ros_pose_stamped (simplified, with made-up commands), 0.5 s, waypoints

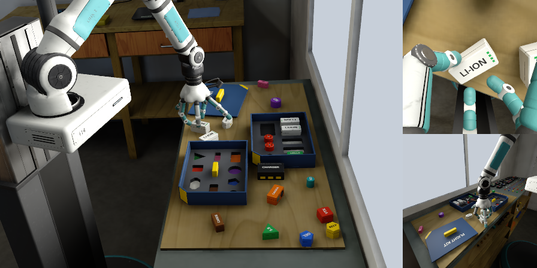R 269 456 859, 0 0 -100, -13 -99 0, 48, tips 0 -31 147, 113 -36 129, 19 27 146, -19 25 147, -109 -35 133. Base. Camera 927 -915 1708, -37 78 -52, 92 38 -8
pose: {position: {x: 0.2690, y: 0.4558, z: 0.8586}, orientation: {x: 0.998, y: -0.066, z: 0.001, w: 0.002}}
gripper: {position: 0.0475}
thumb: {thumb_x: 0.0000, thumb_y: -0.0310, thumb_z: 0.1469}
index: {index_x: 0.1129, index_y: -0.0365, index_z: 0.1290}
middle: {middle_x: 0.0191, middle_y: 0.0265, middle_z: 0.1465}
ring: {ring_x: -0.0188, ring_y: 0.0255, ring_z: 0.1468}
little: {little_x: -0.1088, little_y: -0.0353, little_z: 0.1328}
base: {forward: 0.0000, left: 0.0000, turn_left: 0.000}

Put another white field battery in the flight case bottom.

pose: {position: {x: 0.2696, y: 0.4563, z: 0.8433}, orientation: {x: 0.998, y: -0.066, z: 0.000, w: -0.003}}
gripper: {position: 0.0323}
thumb: {thumb_x: 0.0000, thumb_y: -0.0236, thumb_z: 0.1462}
index: {index_x: 0.1127, index_y: -0.0366, index_z: 0.1297}
middle: {middle_x: 0.0145, middle_y: 0.0203, middle_z: 0.1465}
ring: {ring_x: -0.0143, ring_y: 0.0194, ring_z: 0.1468}
little: {little_x: -0.1125, little_y: -0.0365, little_z: 0.1291}
base: {forward: 0.0000, left: 0.0001, turn_left: 0.000}
